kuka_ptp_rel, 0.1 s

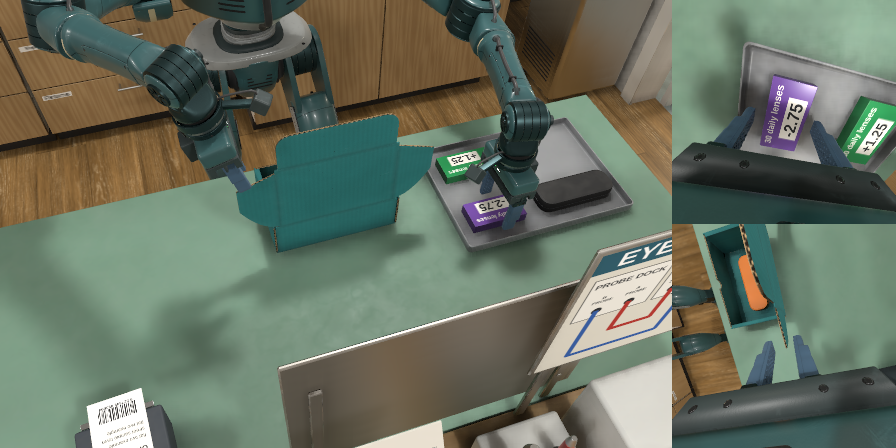R joints 111 28 -100 60 -60 91 -55, 574 -157 223, 0 27 -96, 100 -3 -1, 27. L joints 83 27 -76 42 78 -92 -76, 628 292 36, 0 0 -100, -100 1 0, 78. Torso joints 345. Base. Camera 1222 -232 926, -58 20 -79, 33 94 0

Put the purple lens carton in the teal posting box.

R: PTP_REL {A1 0.05, A2 -0.01, A3 0.02, A4 -0.04, A5 0.02, A6 0.06, A7 0.00}
L: PTP_REL {A1 0.14, A2 0.04, A3 -1.71, A4 -0.17, A5 1.30, A6 1.03, A7 0.01}
